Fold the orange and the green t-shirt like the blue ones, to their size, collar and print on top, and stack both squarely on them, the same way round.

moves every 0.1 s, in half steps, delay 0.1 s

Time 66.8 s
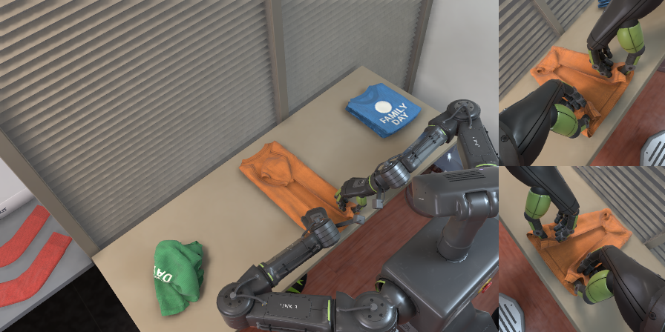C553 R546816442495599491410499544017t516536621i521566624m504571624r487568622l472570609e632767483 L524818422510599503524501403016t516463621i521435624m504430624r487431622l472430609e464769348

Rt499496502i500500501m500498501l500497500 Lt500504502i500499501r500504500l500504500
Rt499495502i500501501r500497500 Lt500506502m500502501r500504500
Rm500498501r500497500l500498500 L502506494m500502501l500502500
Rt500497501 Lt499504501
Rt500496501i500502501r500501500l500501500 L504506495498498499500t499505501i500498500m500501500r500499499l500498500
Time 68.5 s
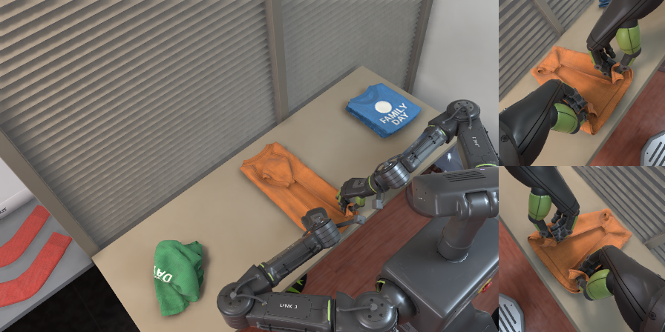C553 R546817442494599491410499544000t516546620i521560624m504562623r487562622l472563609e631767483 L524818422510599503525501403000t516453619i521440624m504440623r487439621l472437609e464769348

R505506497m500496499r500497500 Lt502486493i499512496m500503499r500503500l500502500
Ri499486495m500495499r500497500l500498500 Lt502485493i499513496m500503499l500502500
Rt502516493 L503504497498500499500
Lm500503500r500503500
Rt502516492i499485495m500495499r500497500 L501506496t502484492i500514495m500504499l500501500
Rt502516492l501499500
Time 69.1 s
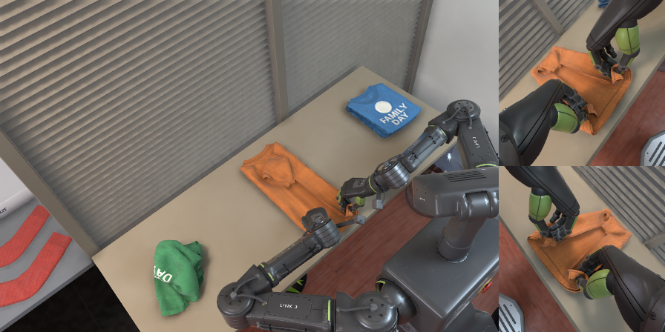C553 R546816442494599491410499543000t517546621i521560625m504561624r487559622l472560609e631767483 L524818422510599503524501403000t516453620i521441625m504443623r487442622l472441609e464769349

Rt502517492 Lr501503500l500501500
Ri499484494m500494498l500499500
Rr500498499l500499500
Rt502518491 Lt502483492i499514495r500505498
Rl500499500
Ll500501500
Li499515495m500504499
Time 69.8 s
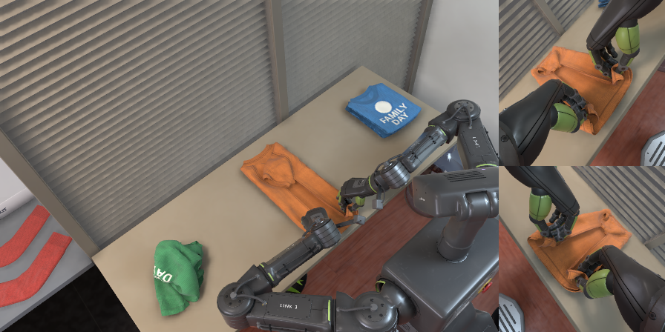C553 R546816442494599491410499543000t517546621i521560625m504561624r487557622l472558609e631767483 L524818422510599503524501403000t517453620i521440625m504443623r487446621l472442609e464769348

R505504497r501498500 L501502496
R503500497 L501500496
R502494499497500497500 L501494498496500499500t502482491i499516494m500504499l501501500
R500484500497500497500r500499500 L498482499
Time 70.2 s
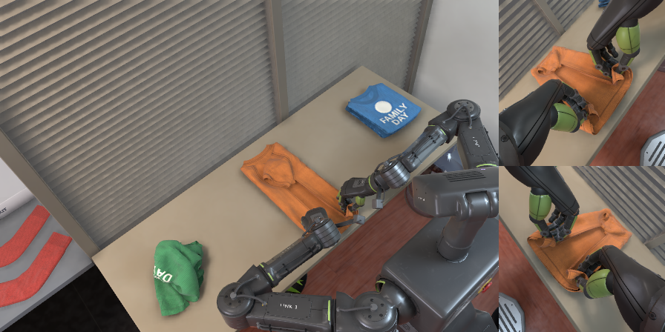C553 R546816441495599491410500544000t517546621i522560625m504560624r488556622l472557609e631767483 L524817422510599503524500403000t517453621i522441625m504444623r488447620l472443609e464769348

R497474503497500497500i499483494 L493472502497500497500i498516494m500504498
R494464507495500495500 L490464505497500497500
R491460510495500495500i498483494m501494498 L490458507497500497500
R490460512495500495500t502519491r500499500l500499500 L487458509495500495500t502482491
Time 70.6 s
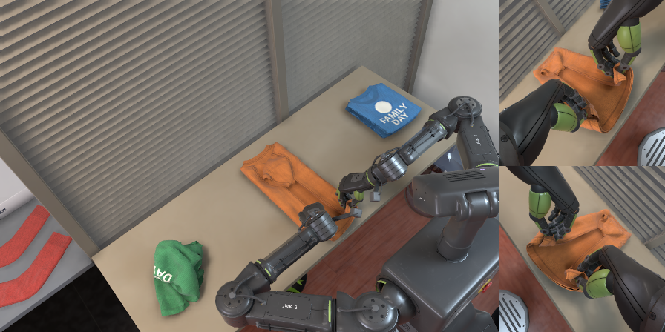C553 R545810443498599487410504543000t517546621i523559626m504560624r488555622l472557609e631763483 L522812423512599500524497403000t516452621i521440625m504445623r488447620l473444609e464766348

R490462514495502496500 L487460511495500495500
R487462515495502496500i499483493m500494498 L485462515495500496500m501504499
R486464519495500495500r500499500l500499500 L485462516495500496500l500501500
R486464521495500495500t502519490i499482493 L482462518495500496500
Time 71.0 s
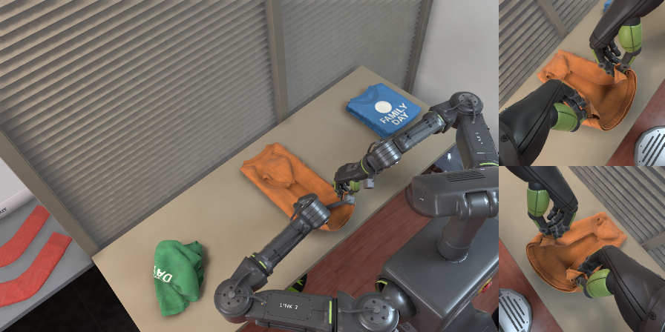C553 R543802446501599483411509544000t516546621i521560626m504559624r488555622l472557609e630759483 L519803426515599496524492403000t516452621i521440625m504444624r488447620l473444609e464761348

R483466522495500496500 L480464517495500496500i499517494
R483470522495500496500t502520490 L480466519495500495500
R483472524495500496500 L479470521495500495500
R482474526495500496500 L479472523495500496500t502481490i499517493m500505498
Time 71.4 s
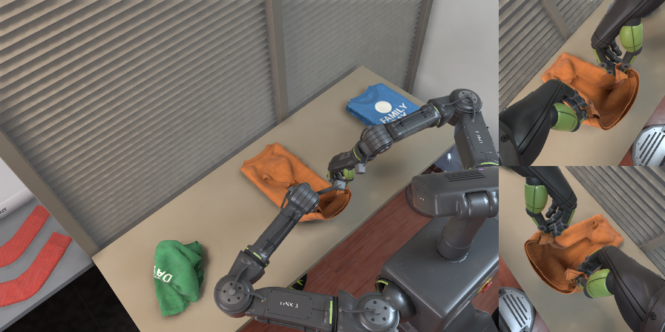C553 R540796450504598480411513543000t516546621i522559626m504559624r488554622l472556609e628756483 L515797430518598492524488404000t516453621i521441626m504445624r488447620l473445609e464757350

R480476526495500495500e484484498 L476474524493500496500e502486515
R478478525495500495500 L476478524493500494500e506482516
R478480527495500495500m500494498 L476480526493500494500e505488518
R477482529493500496500r500499500 L476480526495498495500
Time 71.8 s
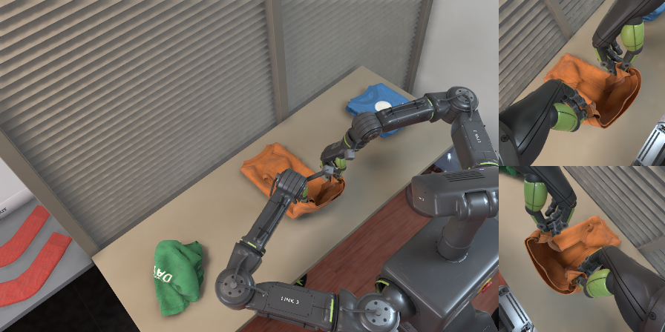C553 R535791457509596475411519542000t516547621i522559626m504559624r488554622l472556609e625753483 L509791436523596487523481404000t516453621i522441626m504445624r488447620l473445609e465754353

R478484527495500496500l500499500 L476482526495498496500
R481488524495500496500i498481493m501494497 L477488523495500496500
R485490516497500497500 L485490516497500497500
R491494510 L491494510
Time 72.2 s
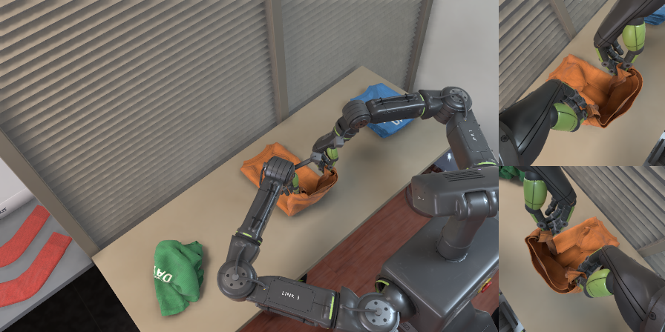C553 R530788463512595470412524541000t516546622i521559626m504558624r488553622l472555609e620752482 L504788442526595483523477405000t516453621i522441626m504445624r488447620l473445609e466753357

R496496505 L496496505498500499500
R499496502500502500500t502521490 L500496500
hold
R502498499500500500500 L501498498
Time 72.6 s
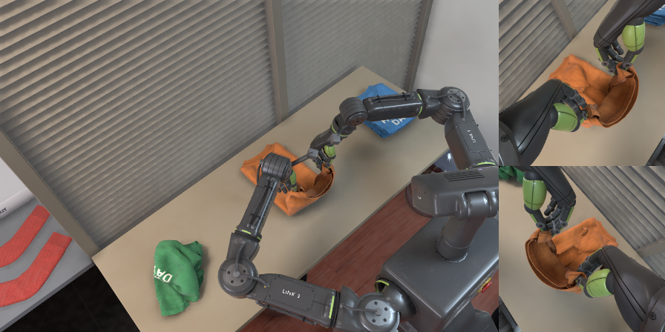C553 R529787464512595470412524541000t516546622i521559626m504558624r488553622l472555609e619752482 L504787443527595482522475406000t516453621i522441626m504445624r488447620l473445609e467753359

Rm500493497r500499500l500499500
hold
Ri499480492
R501498498t503521489 L501496498
R498492501 L498490501
R495484505 L495482505
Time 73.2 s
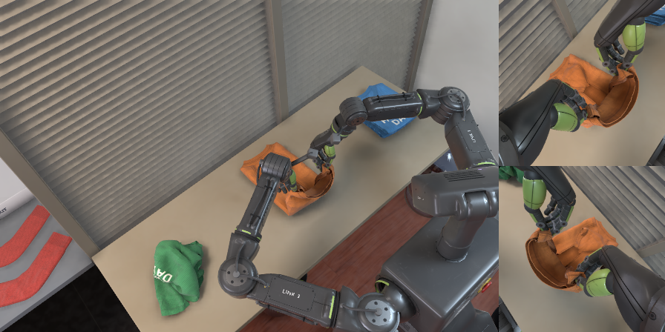C553 R529787464512595470412524541000t517547622i523559626m504557624r488552622l472554609e619752482 L503787443527595482523475406000t516453621i522441626m504445624r488447620l473445609e467753359

R493474510 L491474508
R490468514 L488468511
R487464515 L486466513
R487466515 L486468513
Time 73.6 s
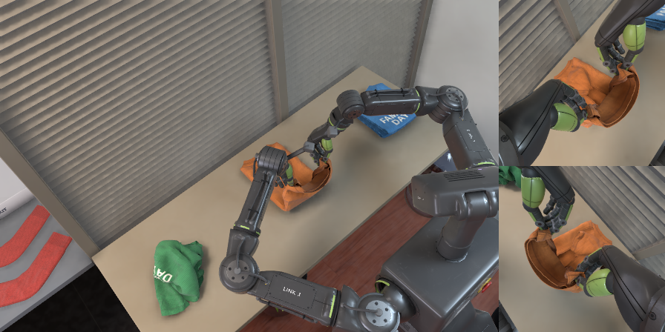C553 R527782467512595470412524541000t517547622i524558626m504557624r488552622l472554609e617750482 L501782445527595482523475406000t516453621i522441626m504445624r488447620l473445609e468751361

R489466516 L486466513
R490468514 L488466511
R493472510 L491474508
R496482507 L495482505
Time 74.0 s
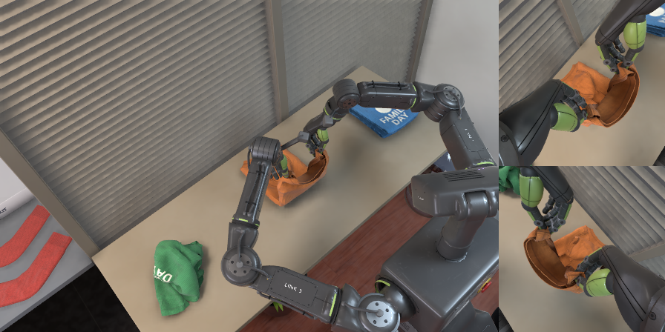C553 R525775470512595470412524541000t517547622i524558626m504557624r488552622l472554609e613747481 L498775448527595482523475406000t516453621i522441626m504445624r488447620l473445609e469748364

R498490501 L498488501
hold
hold
hold
B503500500
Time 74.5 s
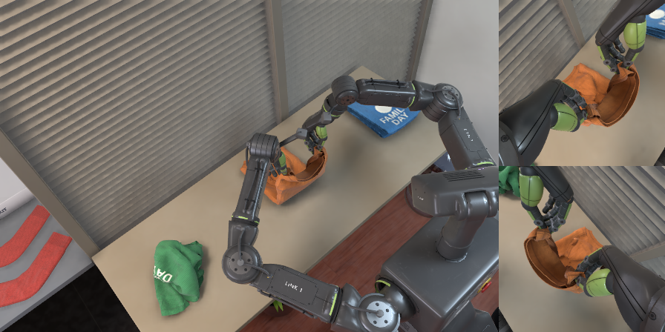C553 R524774471512595470412524541000t517547622i524558626m504557624r488552622l472554609e612746480 L497773449527595482523475406000t516453621i522441626m504445624r488447620l473445609e470747365

B513500500
B526500500
B536500500
R493504509499500498500 B540500500
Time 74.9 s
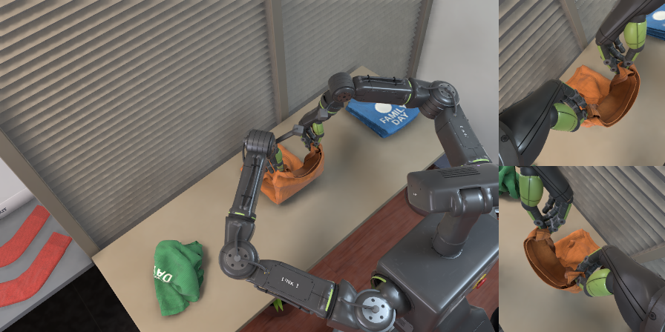C553 R520773475512595470412524541000t517547622i524558626m504557624r488552622l472554609e608746484 L493773454526595482523476406000t516453621i522441626m504445624r488447620l473445609e467747369

B538500500
R503496497 B530500500
B517500500
hold
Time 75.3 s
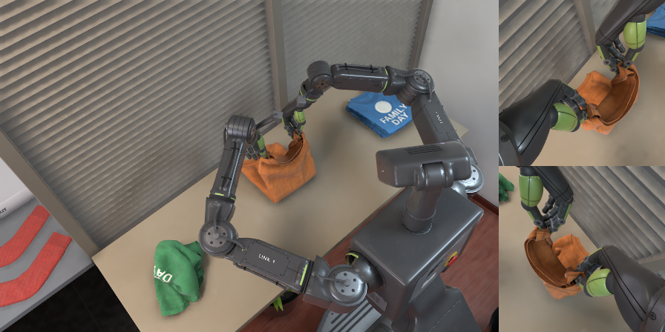C553 R509775489513594469412526541000t517547622i524558626m504557624r488552622l472554609e598746497 L482774468527594481522475406000t516453621i522441626m504445624r488447620l473445609e456747381

hold
hold
hold
hold
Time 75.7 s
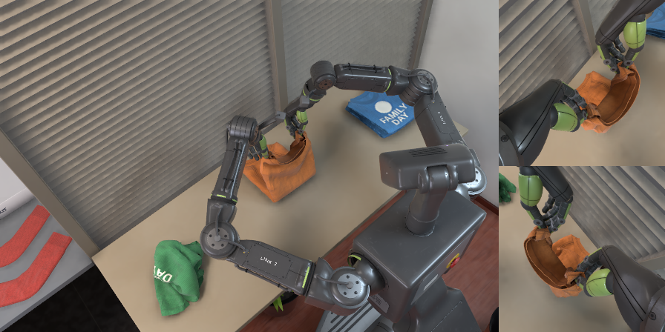C553 R511773487512595470412524541000t517547622i524558626m504557624r488552622l472554609e598746497 L484773465526595482523476406000t516453621i522441626m504445624r488447620l473445609e456747381

hold
hold
hold
hold
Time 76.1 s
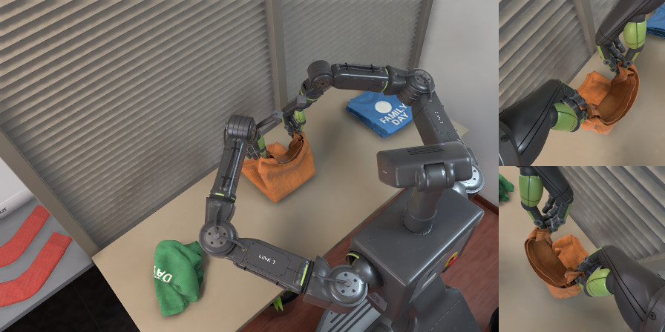C553 R509774489513594470412525541000t517547622i524558626m504557624r488552622l472554609e597746497 L483774467527595482523475406000t516453621i522441626m504445624r488447620l473445609e456747382

hold
hold
R497502503 L496502505
R491504508 L493504509
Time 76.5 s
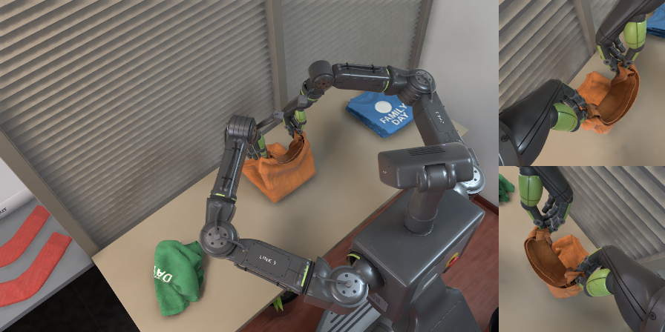C553 R510774488513595470412525541000t517547622i524558626m504557624r488552622l472554609e598746497 L483773466527595482523476406000t516453621i522441626m504445624r488447620l473445609e456747382

R485508516498500499500 L487508517498500499500
R479512523 L479512523499500498500
R476518526499500498500 L476518526499500498500
R476520526499500498500 L478520527499500498500
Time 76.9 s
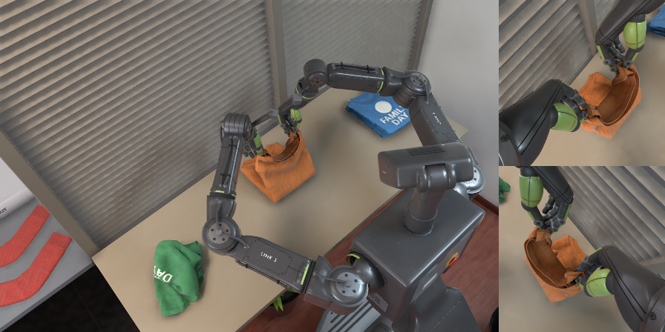C553 R506776493513594469413526541000t517547622i524558626m504557624r488552622l472554609e594747497 L479776471528594481522474406000t516453621i522441626m504445624r488447620l473445609e457748385

R476520524498500499500 L478522525497500497500
R479522523498500499500 L480522526
R481524522498500499500 L481524524498500499500
R482526520498500499500 L484528520498500499500
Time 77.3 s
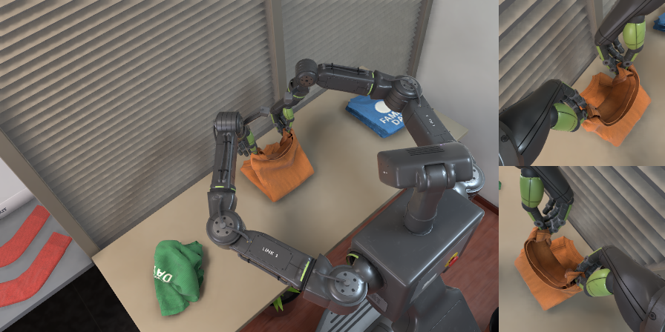C553 R501781499515593467413528540000t517547622i524558626m504557624r488552622l472554609e588750496 L474781477530593479521472406000t516453621i522441626m504445624r488447620l473445609e459750390

R484530518499500498500 L484530520498500499500
R484532518499500498500 L484532518498500499500
R485532516 L487534517
R488532513498500499500 L488532513499500498500
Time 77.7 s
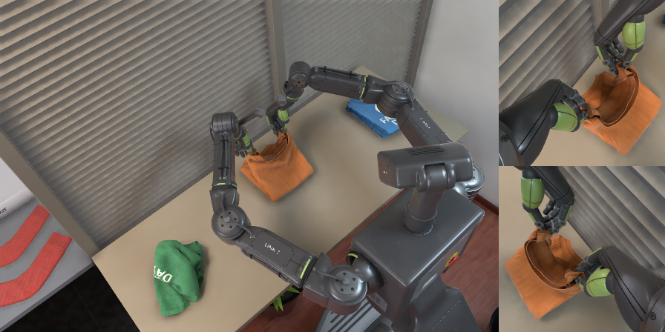C553 R497788503516592465413530540000t517547622i524558626m504557624r488552622l472554609e583753494 L471788482531592477521470407000t516453621i522441626m504445624r488447620l473445609e462753395

R493524509 L493524509
R497514503 L496514505
R498506499 L499504502
R501500498
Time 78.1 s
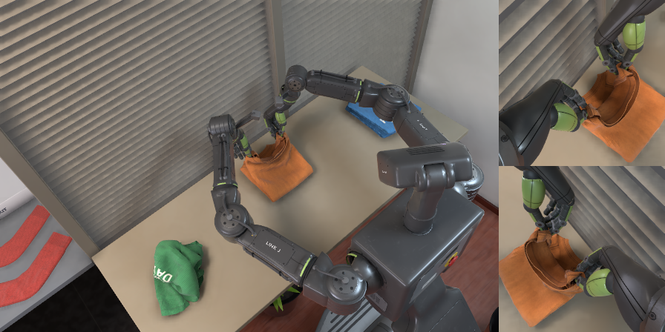C553 R495793505516592464413531539000t517547622i524558626m504557624r488552622l472554609e581756494 L469793484532592476521469407000t516453621i522441626m504445624r488447620l473445609e463756398

hold
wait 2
R499500502 L498502499
R497504503 L496504501
R497506503499500498500 L495506503498500499500
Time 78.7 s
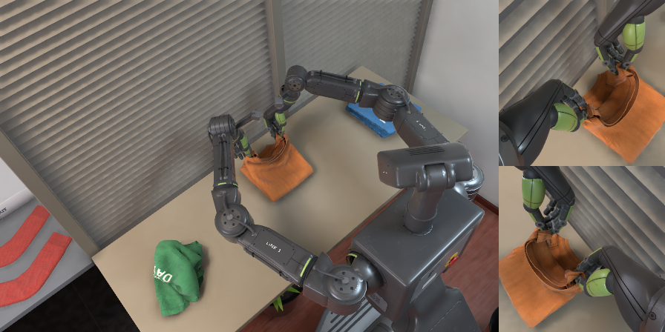C553 R495794506516592465413530539000t517547622i524558626m504557624r488552622l472554609e580756493 L469794484531592477521469407000t516453621i522441626m504445624r488447620l473445609e464757398

R497506503 L497506503
R496506505 L497506503
R496506505 L495506503
R499506504 L495506503498500499500
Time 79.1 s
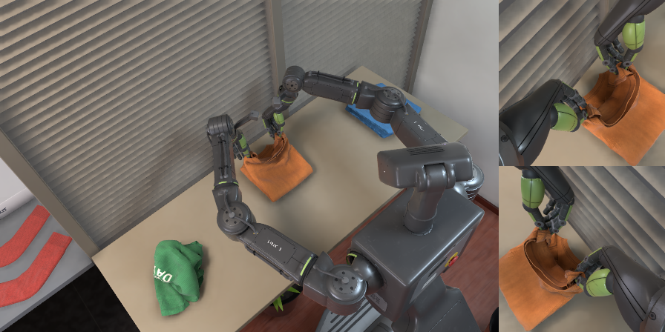C553 R494795507517592464414532539000t517547622i524558626m504557624r488552622l472554609e578757492 L467795486532592476521468407000t516453621i522441626m504445624r488447620l473445609e465757400

R499506504498500499500 L498506501
R497506503 L498508501
R498508501 L495508503
R498508501 L495508503501500498500
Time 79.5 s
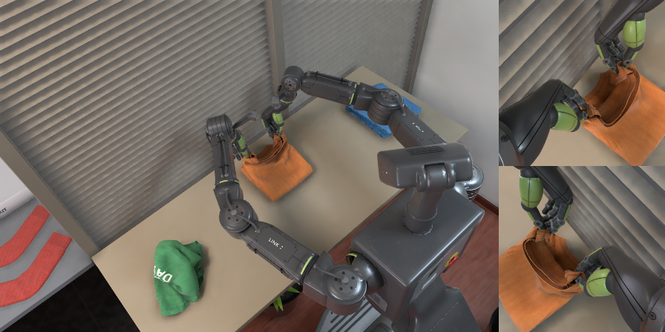C553 R493797508518591463414533539000t517547622i524558626m504557624r488552622l472554609e576758491 L466797487532591475520467408000t516453621i522441626m504445624r488447620l473445609e466758402

R499508504 L498506501
R499506504499500498500 L498506499498500499500
R499506502 L498508499
R499508502 L498508499
